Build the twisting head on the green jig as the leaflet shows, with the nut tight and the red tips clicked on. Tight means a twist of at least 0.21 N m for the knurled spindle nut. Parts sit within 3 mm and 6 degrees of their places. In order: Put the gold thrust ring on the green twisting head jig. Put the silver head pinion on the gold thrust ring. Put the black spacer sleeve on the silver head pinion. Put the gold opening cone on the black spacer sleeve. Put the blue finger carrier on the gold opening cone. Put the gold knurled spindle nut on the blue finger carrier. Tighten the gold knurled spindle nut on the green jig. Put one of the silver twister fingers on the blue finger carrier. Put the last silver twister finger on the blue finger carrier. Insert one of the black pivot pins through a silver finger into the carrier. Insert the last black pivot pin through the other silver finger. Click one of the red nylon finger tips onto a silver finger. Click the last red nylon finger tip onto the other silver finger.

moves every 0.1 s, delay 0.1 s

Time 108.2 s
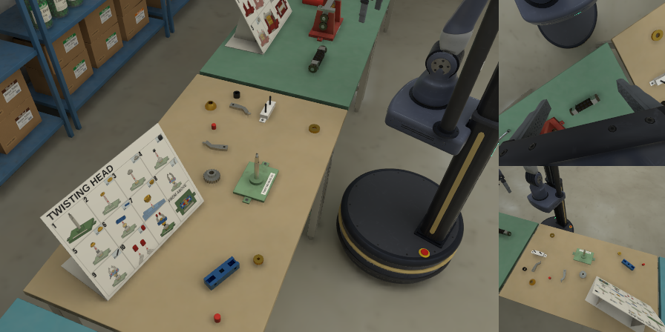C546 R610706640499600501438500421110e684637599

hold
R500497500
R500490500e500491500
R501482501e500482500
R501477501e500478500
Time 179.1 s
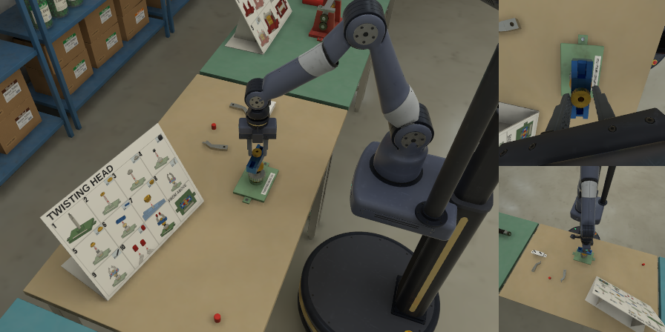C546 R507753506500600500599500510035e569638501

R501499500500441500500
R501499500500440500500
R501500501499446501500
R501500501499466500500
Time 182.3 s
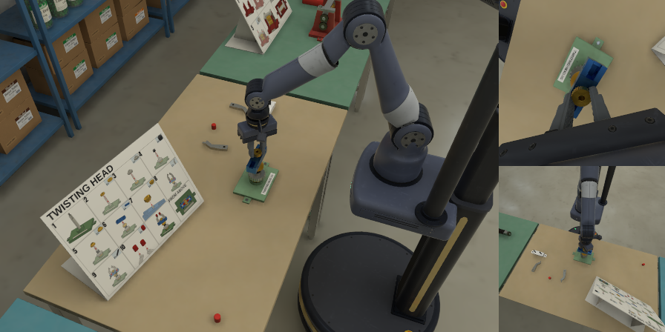C546 R506753506499600500405499468027e569638501

R503499499500560499500
R503499499500560499500
R502499499500560499500
R502499499500559499500
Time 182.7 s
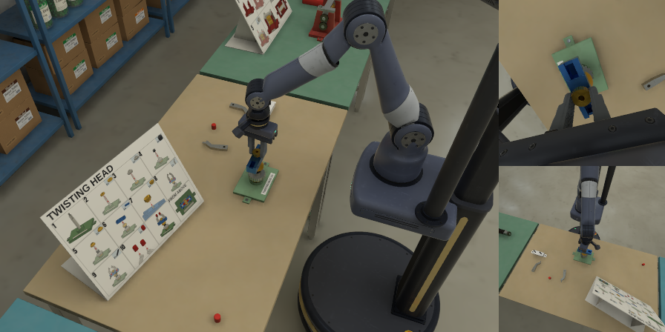C546 R507753506499600500416499554027e569637501

R502499499500558499500
R501499499500556499500
R501499500500535500500
R501499500500512500500
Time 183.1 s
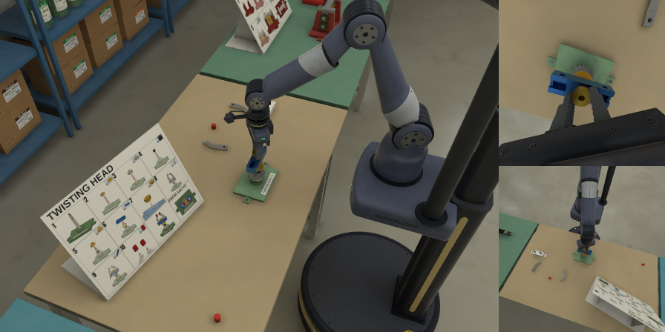C546 R507753506500600500482500598027e569638501

hold
hold
R501499500500500500510
R501499500500500500508
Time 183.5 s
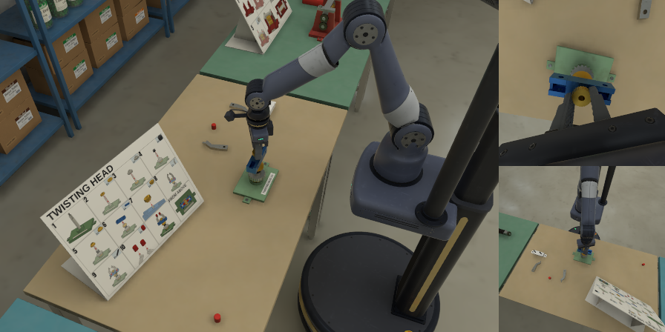C546 R507753506500600500486500599028e569638501

hold
hold
R501500501500495500500
R501500501499475500500
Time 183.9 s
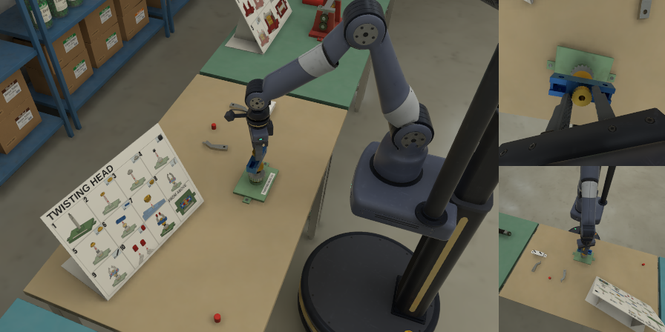C546 R507753505500600500486500599035e569638501

R501499501499454500500
R501499500499443501500
R501499500500441501500
R501500501500442500500
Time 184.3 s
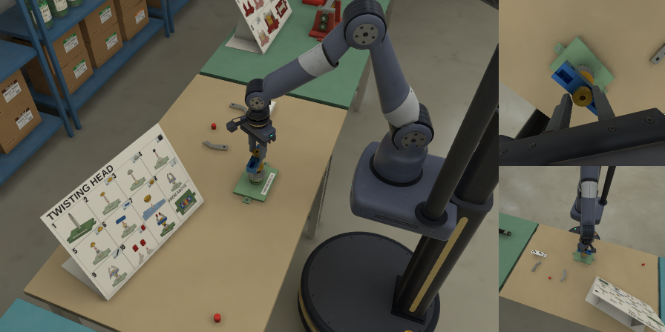C546 R507753505500600500426500568035e569638501

R501500500499441500500
R501500500499441500500
R501499501499440500500
R501499501499440500500
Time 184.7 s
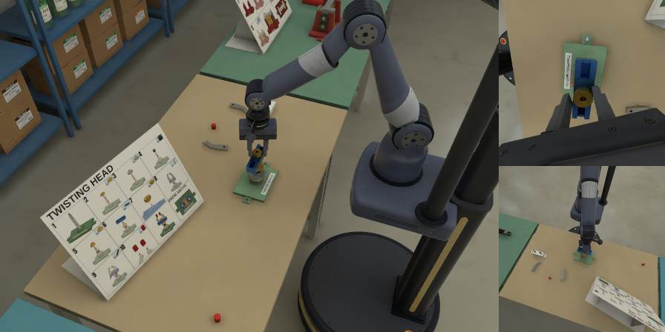C546 R507753506500600500401500486035e569638501

R501499501499441501500
R501499500499441501500
R501499500500442500500
R501500500500441500500
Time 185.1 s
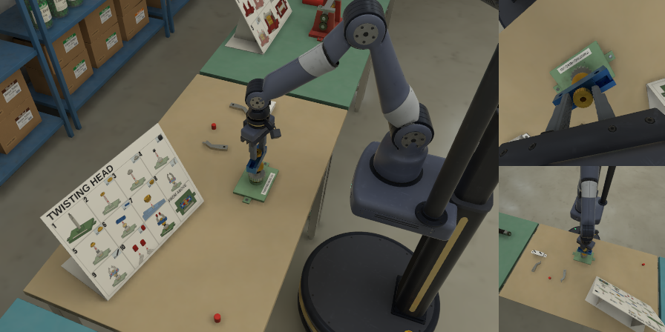C546 R507753506500600500448500414035e569638501

R501500500499441500500
R501500501499441500500
R500499501499441501500
R501499501499440501500
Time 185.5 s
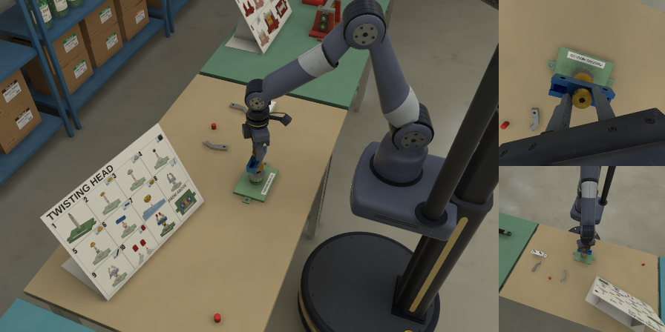C546 R507753506500600500534500406035e569638501

R501499500500441500500
R501499500500442500500
R501500500499441501500
R501500501499441501500
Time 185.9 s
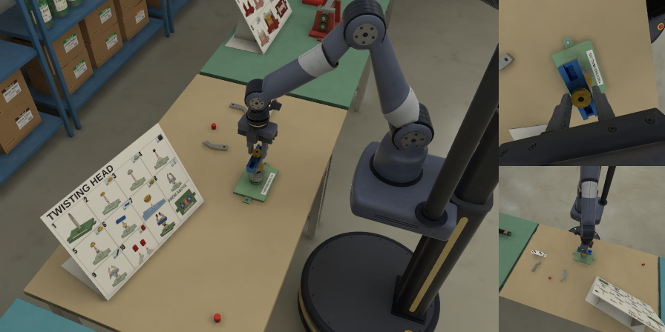C546 R507753505500600500594500467035e569638501

R501499501500441500500
R501499501500442500500
R501499500499441501500
R501500500499440501500
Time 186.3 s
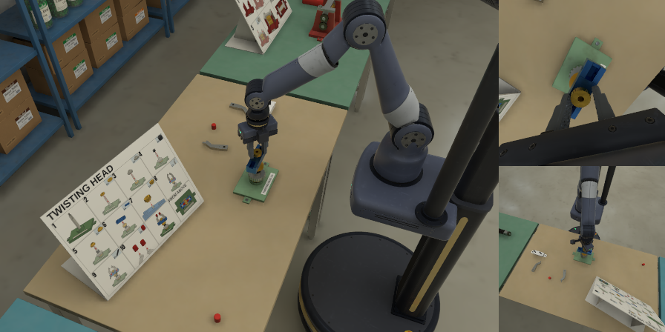C546 R507753506500600500585500552035e569638501

R501500500500446500500
R501500501500465500500
hold
hold
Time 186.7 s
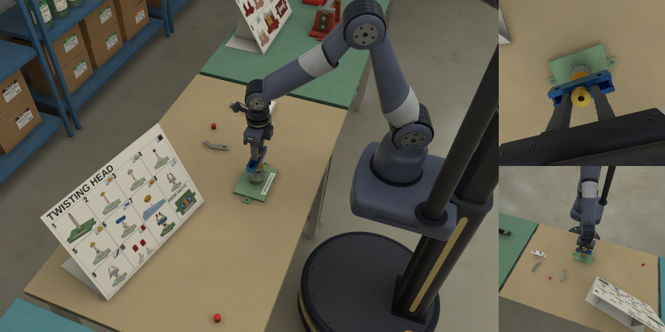C546 R507753506500600500538500593035e569638501

R501499500500500500500
hold
R501499500500500500465
hold
hold
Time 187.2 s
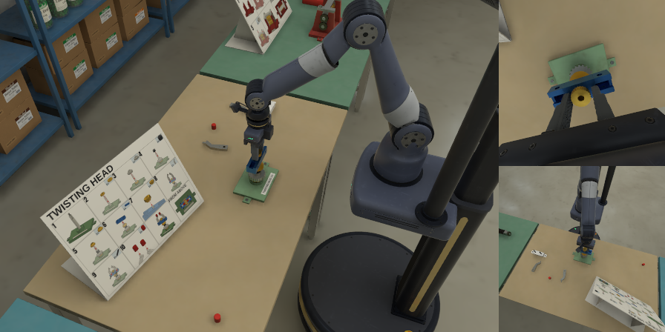C546 R507753506500600500537500593029e569638501

hold
R501499501500504500500
R501499501500525500500
R501499501500547500500
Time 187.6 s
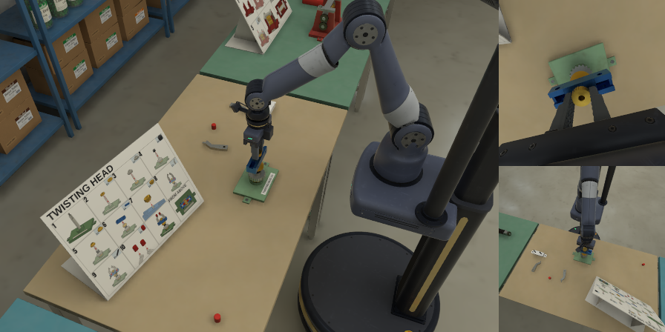C546 R507753505500600500543500590027e569638501

R501499501501557500500
R501499502501558500500
R501499502501559500500
R502499502501559499500
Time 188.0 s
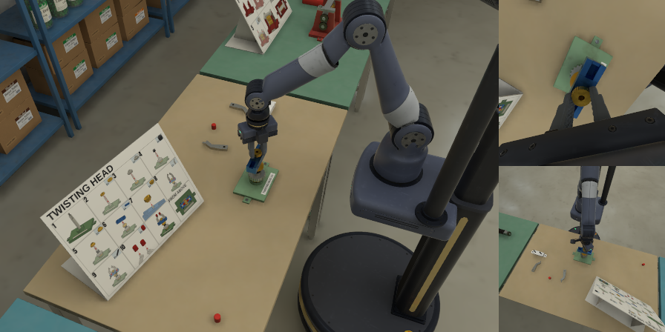C546 R507753505500600500596500527027e569638501

R502499502501559499500
R503499502501559499500
R503499502501560499500
R503500502501560499500
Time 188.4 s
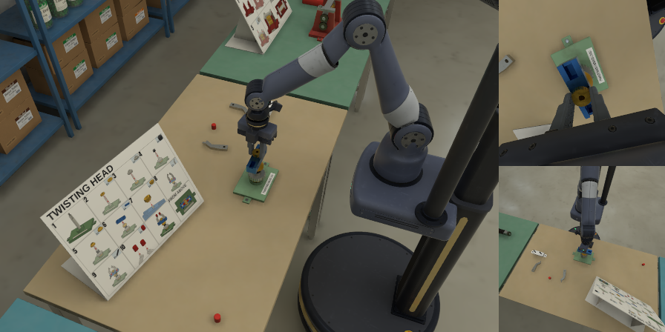C546 R506753505499600500582500443027e569638501

R504500502501559499500
R504500502500560499500
R504500501500559499500
R504500501500560498500
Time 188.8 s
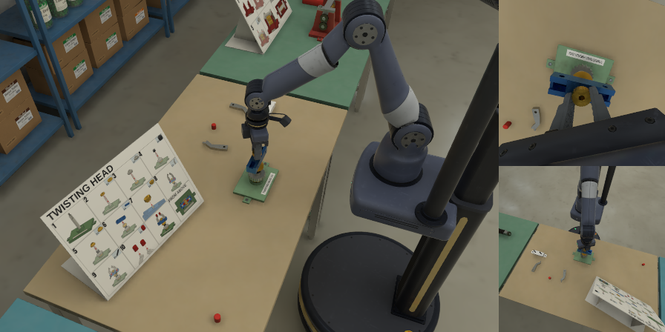C546 R506753506499600500508500400027e569638501

R505500501500559498500
R504500500500559499500
R504500500500560499500
R504500500500560499500
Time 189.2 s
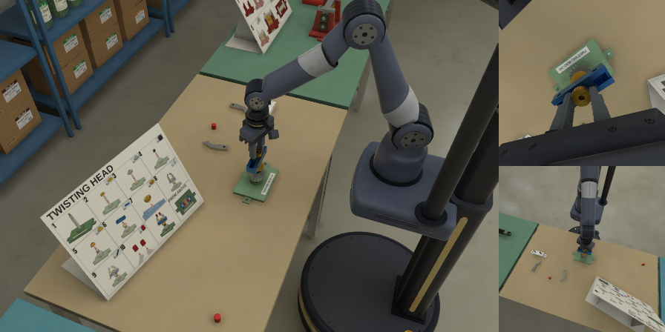C546 R506753506499600500428499430027e569638501

R504500499500560499500
R503500499500559499500
R503500499500558498500
R503500499500559498500
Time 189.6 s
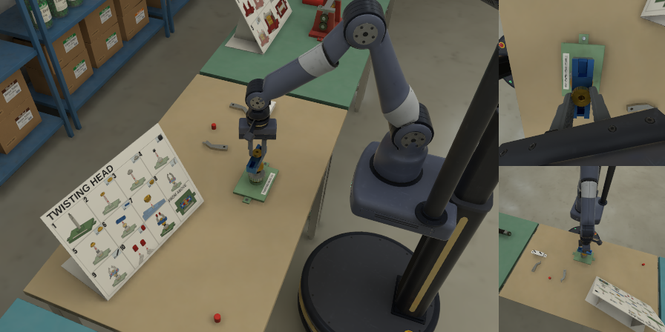C546 R506753506499600500401499513027e569638501

R502500499500559499500
R502500499500559499500
R502500499500559499500
R501500499500555499500
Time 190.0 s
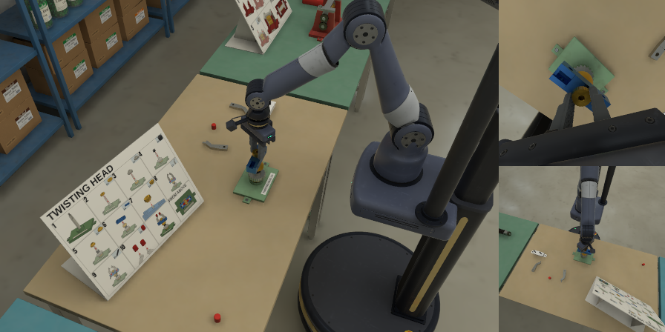C546 R507753506500600500448500585027e569638501

R501500500500534499500
R501500500500513500500
hold
hold
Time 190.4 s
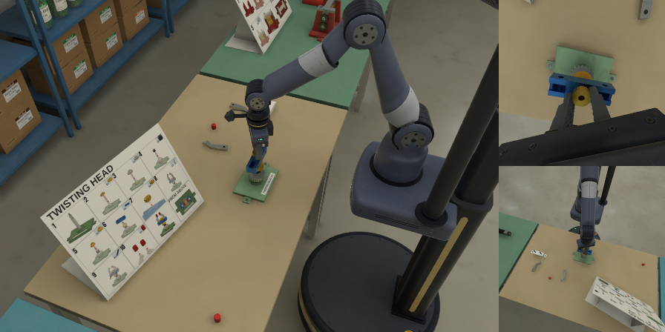C546 R507753506500600500486500599027e569638501

R501500500500500500510
R501500500500500500508
hold
hold
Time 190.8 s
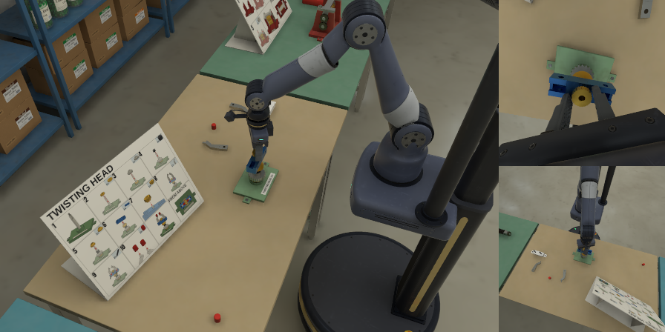C546 R507753505500600500486500599035e569638501

R501499501500496500500
R501499501500475500500
R500499501500453500500
R500499500499444501500
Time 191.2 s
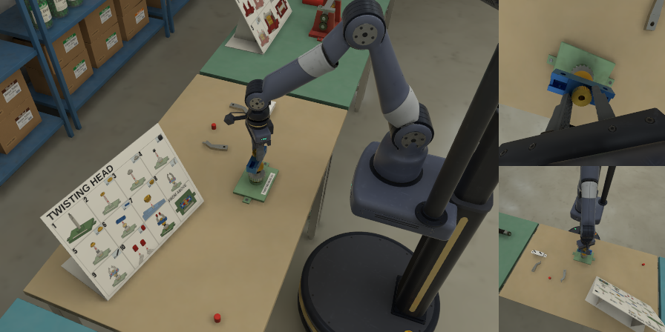C546 R507753506500600500461500592035e569638501

R501499500499442501500
R502499501499441500500
R501500500499441500500
R500500500499440500500
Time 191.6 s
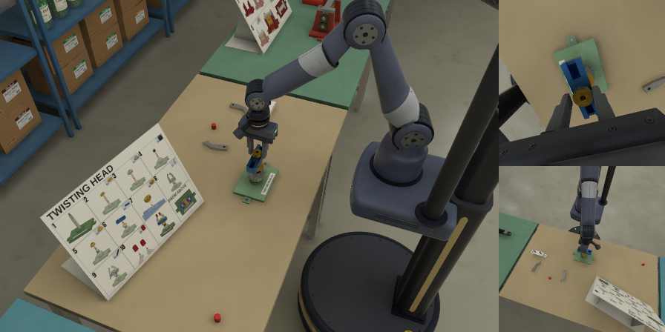C546 R507753506500600500404500529035e569638501

R501499500500441501500
R501499501500441501500
R501499501499442500500
R501500501499441500500
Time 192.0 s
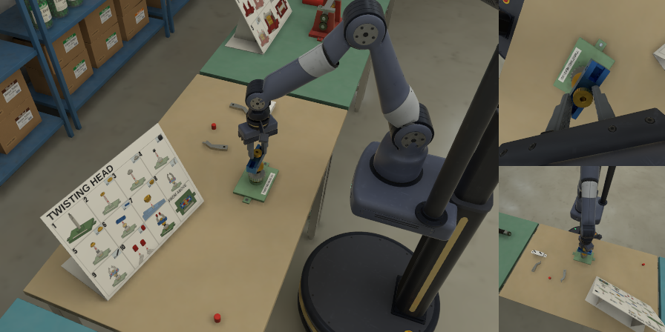C546 R507753506500600500417500445035e569638501

R501500500499440500500
R501499500500441500500
R501499500500442500500
R501499501499441501500
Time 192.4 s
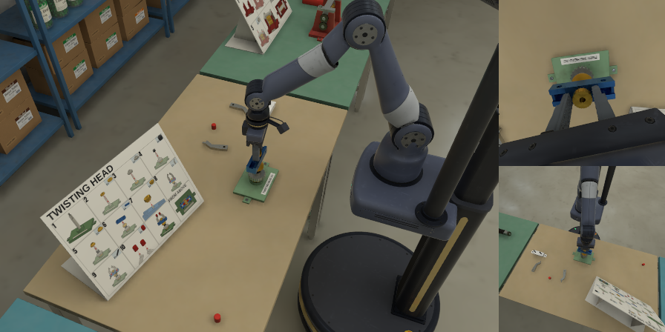C546 R507753506500600500491500400035e569638501

R501500501499442501500
R501500501500442500500
R501499500500440500500
R501499500499440500500
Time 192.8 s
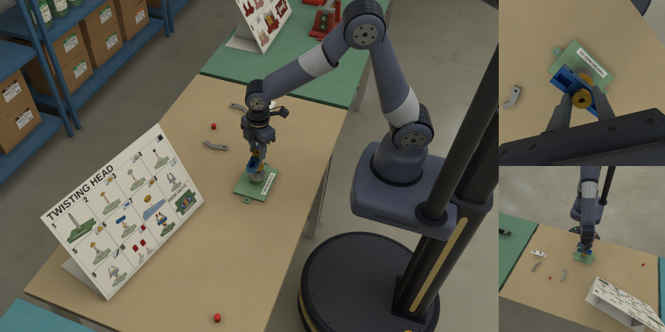C546 R507753506500600500571500429035e569638501

R501499500499441500500
R501500501499441501500
R501500501499442501500
R501499501500442500500
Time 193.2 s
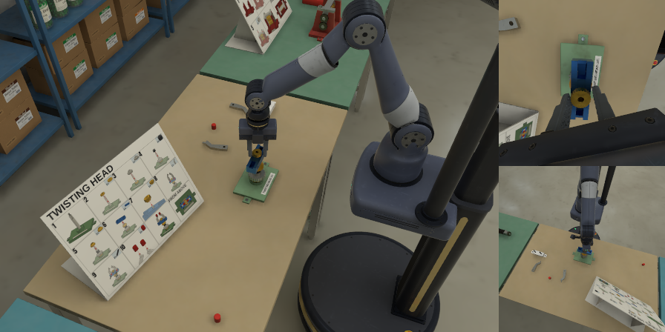C546 R507753506500600499599500511035e569638501

R501499500500442500500
R501499500499441501500
R501500500499445501500
R501500501500466500500
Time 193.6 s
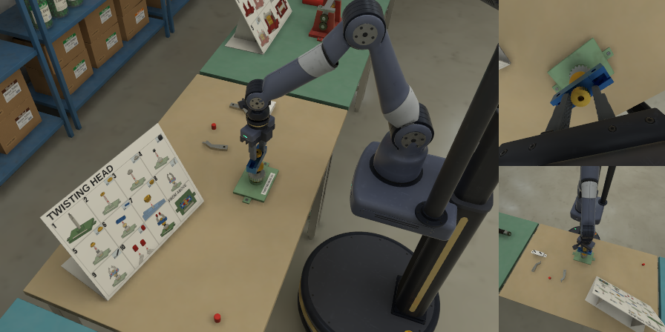C546 R507753506500600500555500583035e569638501

R501499500500488500500
R500499500
hold
R501500501500500500465
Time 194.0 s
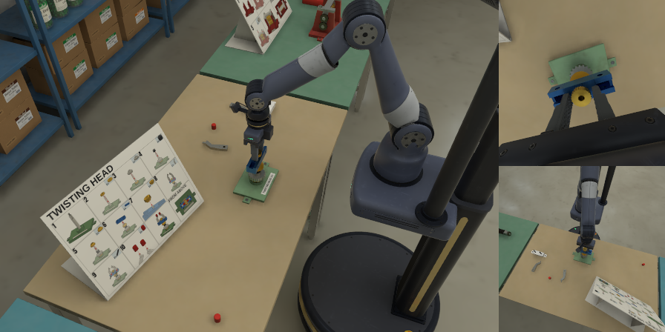C546 R507753505500600500537500593035e569638501

hold
hold
hold
R501499501500504500500
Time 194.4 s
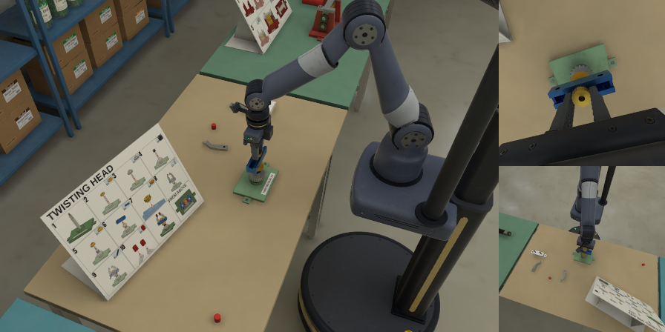C546 R507753505500600500537500593027e569638501

R501499501500525500500
R501499501501547500500
R501499501501556500500
R502499501501559500500
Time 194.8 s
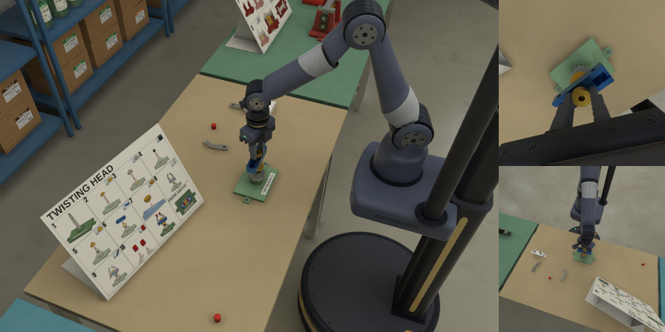C546 R507753505500600500575500566027e569638501

R502499502501559499500
R502499502501559499500
R502499502501559499500
R503499502501560499500
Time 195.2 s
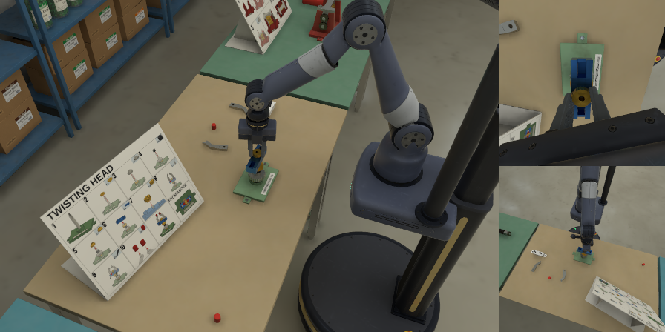C546 R506753505499600500599501483027e569638501

R503499502501559499500
R503499502501559499500
R503499501500558499500
R504499501500558499500
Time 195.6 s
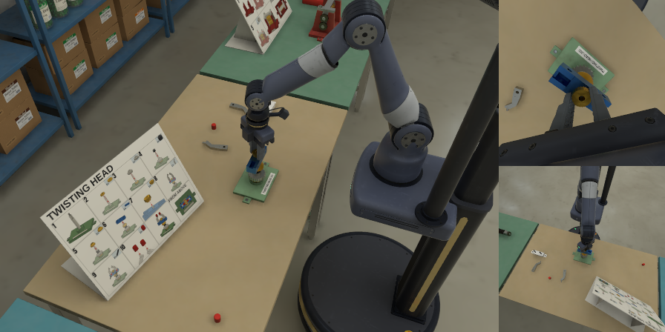C546 R506753505499600500550500413027e569638501

R504499501500559499500
R504499501500558498500
R504499501500559498500
R504499500500559499500
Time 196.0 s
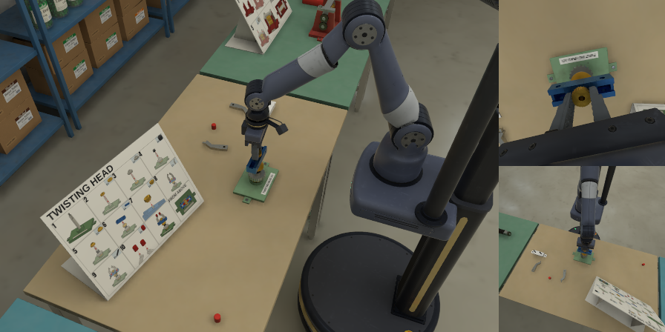C546 R506753506500600500464500407027e569638501

R504499500500558499500
R504499500500558499500
R503499500501560499500
R503499500501560499500
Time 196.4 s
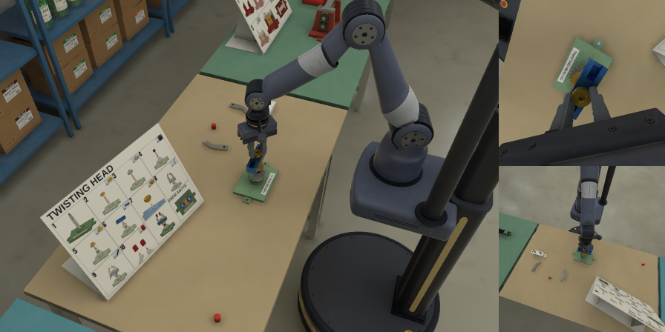C546 R506753506499600500405499469027e569638501

R503499499500558499500
R503499499500558499500
R502499499500559499500
R502499500500560499500
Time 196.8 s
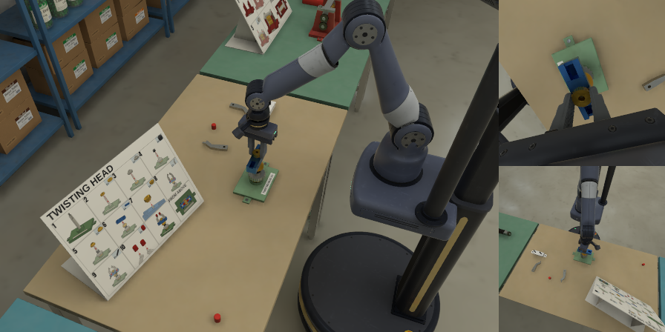C546 R507754506499600500416499553027e569638501

R502499500500560499500
R502499500500555499500
R502499500500533499500
R502499500500513500500
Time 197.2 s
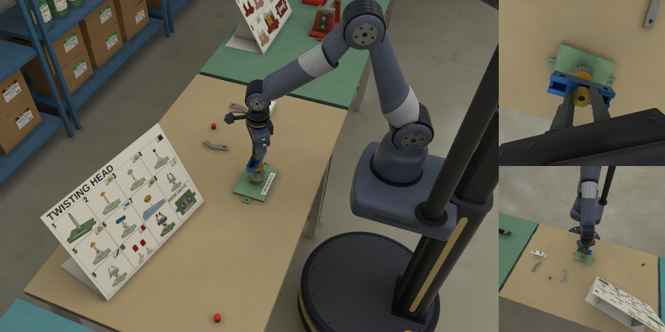C546 R507754506500600500481500598027e569638501

hold
hold
R501499500500499500510
R501499500500499500508
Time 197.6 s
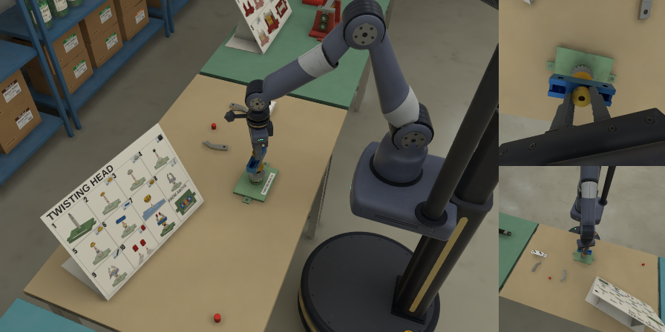C546 R507754506500600500486500599027e569638501

hold
R501500501500500500500
R501500501500496500500
R501499501500477500500
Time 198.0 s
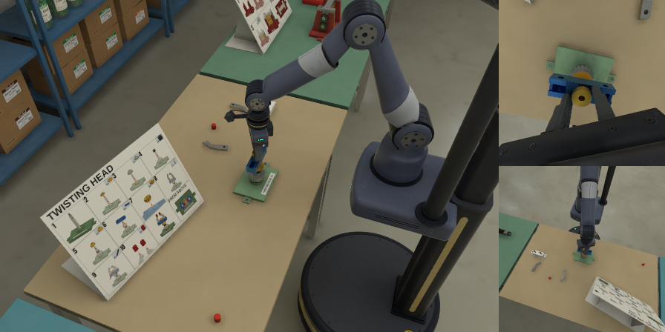C546 R507754506500600500485500599035e569638501

R501499500499456500500
R501499500499447500500
R501500501500445500500
R501500500500445501500
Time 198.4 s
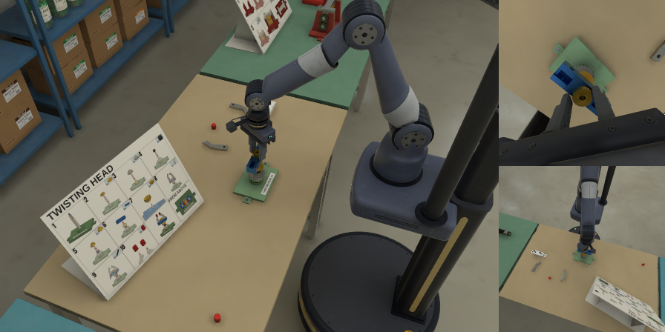C546 R507754506500600500429500570035e569638501

R501499500499444501500
R501499500499444500500
R501499501499445500500
R501500501499444500500
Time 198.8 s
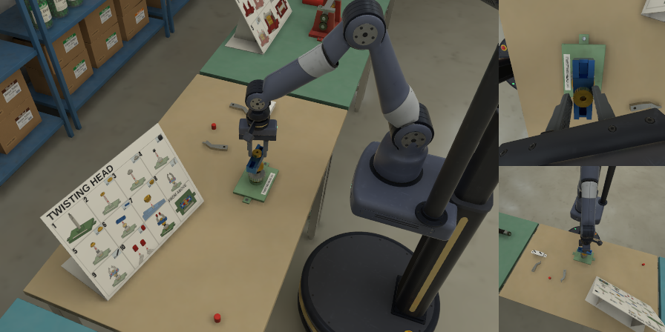C546 R507754505500600500400500495035e569638501

R501499501500443500500
R501499500500443500500
R501499500499445500500
R501500500499445500500
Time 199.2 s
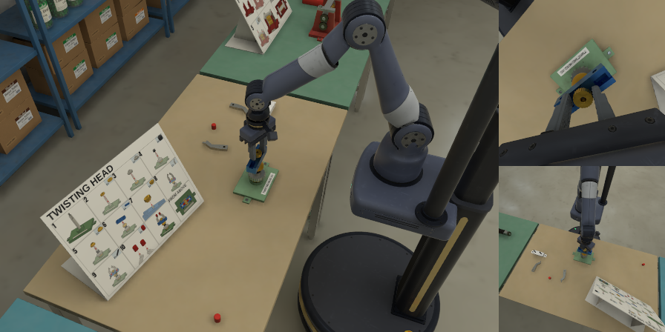C546 R507753505500600500438500422035e569638501

R500500501499444501500
R501500501499445501500
R501499501500444500500
R501499500500445500500
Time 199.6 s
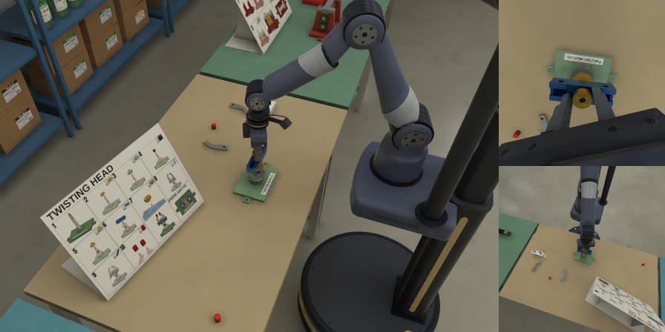C546 R507754506500600500517500401035e569638501

R501499500499444500500
R501500500499444500500
R501500501500448501500
R501499501500467501500
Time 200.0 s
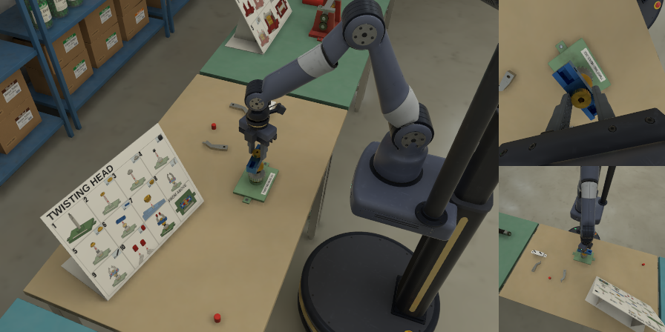C546 R507754506501600500583499445035e568638501

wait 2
R501500500500500500500
hold
R501499500500500500465
hold
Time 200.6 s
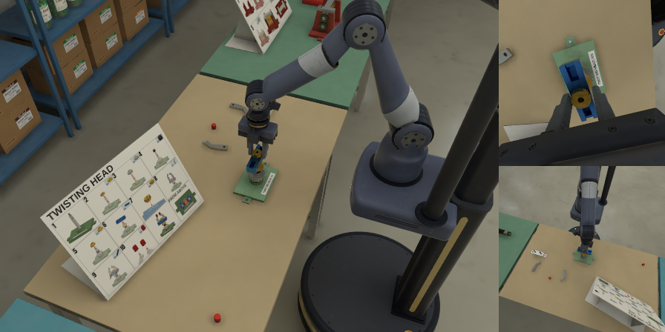C546 R507754506500600500593500463035e569638501

hold
hold
R502500500500504499500
R502500500500524499500
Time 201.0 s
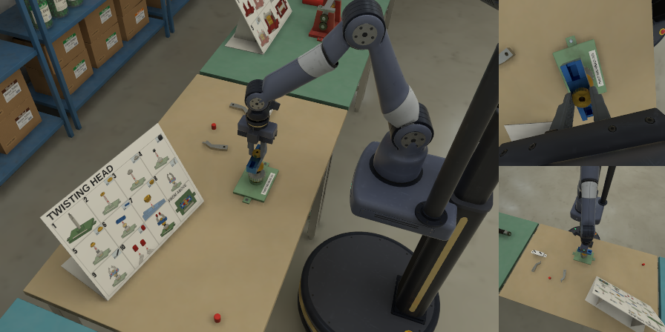C546 R506753506500600500593500463027e569638501

R502500500500544500500
R502500500500554500500
R502500500500557500500
R502500500500556499500
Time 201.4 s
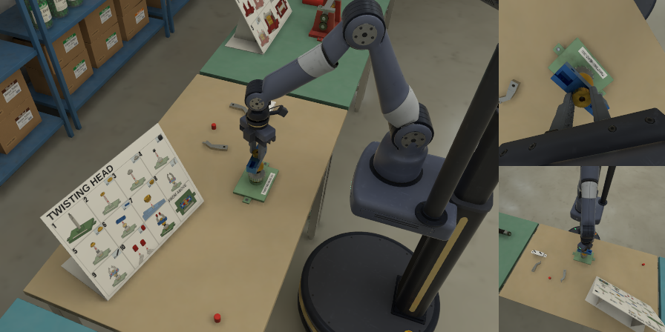C546 R506753506500600500560500420027e569638501

R502500500500557499500
R502500500501556499500
R502500501501556499500
R502500501501555500500
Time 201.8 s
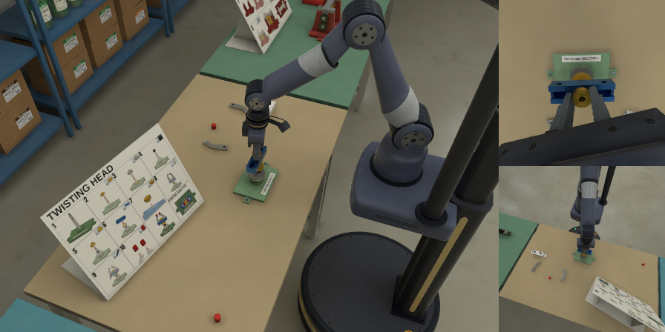C546 R507753506500600500479500402027e569638501

R502500501501556500500
R502500501500556499500
R502500501500553499500
R502500501501532499500
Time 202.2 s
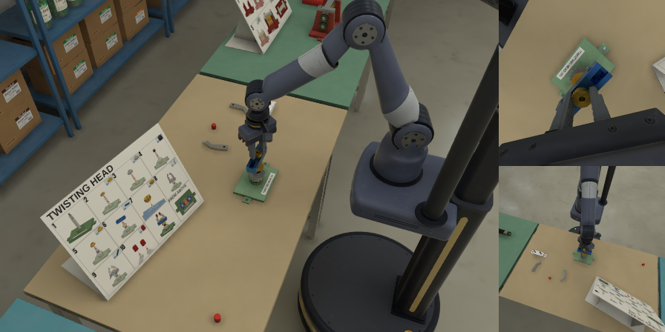C546 R506754505500600500414500450027e569638501

R502500501501511499500
hold
hold
R502500501500513500500
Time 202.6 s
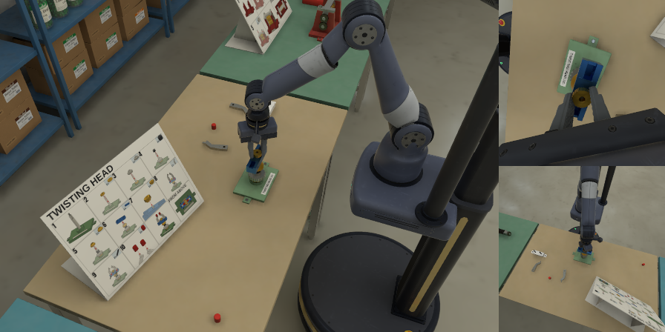C546 R506754505500600500403500477027e569638501

R502500501500526499500
R503500501500530499500
R503500501500531500500
R503500501500531499500
